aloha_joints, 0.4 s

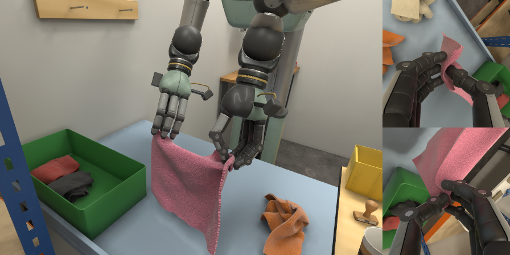R joints 7 11 -33 116 -3 -84 -5, 535 -47 248, 54 13 -83, 57 67 47, 1, tips 0 -5 142, 23 1 143, 0 14 148, -23 2 144. L joints 88 32 -109 110 -66 -30 -60, 540 128 247, 37 0 -93, 65 -71 26, 5, tips 0 8 142, 23 -8 145, 0 -15 147, -23 -8 145. Torso joints 941. Base. Camera 922 271 506, -76 -47 -44, -55 83 5
[1.533, 0.555, -1.901, 1.915, -1.150, -0.520, -1.051, 0.04, 0.000, 0.008, 0.142, 0.023, -0.008, 0.145, 0.000, -0.015, 0.147, -0.023, -0.008, 0.145, 0.122, 0.185, -0.572, 2.025, -0.059, -1.473, -0.095, 0.01, 0.000, -0.005, 0.142, 0.023, 0.001, 0.143, 0.000, 0.014, 0.148, -0.023, 0.002, 0.144, 0.941, 0.000, 0.000, 0.000]

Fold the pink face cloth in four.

[1.483, 0.546, -1.917, 1.844, -1.094, -0.512, -1.121, 0.00, 0.000, -0.002, 0.137, 0.023, -0.005, 0.144, 0.000, -0.006, 0.144, -0.023, -0.005, 0.144, 0.087, 0.162, -0.531, 1.964, -0.073, -1.409, -0.124, 0.00, 0.000, 0.003, 0.138, 0.023, 0.002, 0.143, 0.000, 0.001, 0.143, -0.023, 0.001, 0.143, 0.941, 0.000, 0.000, 0.000]
